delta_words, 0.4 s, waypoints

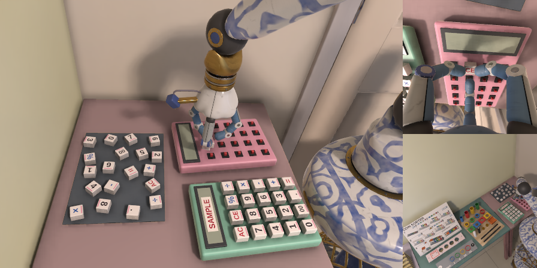R 70 458 493, 1 100 0, 26 0 97, 19, tips 0 -17 133, 15 9 133, -16 9 133. Base. Camera 505, 7 67 74, 99 -11 0

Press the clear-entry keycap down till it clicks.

R left 2 near 1 close 13t500506500i494496500m507496500 B500500500
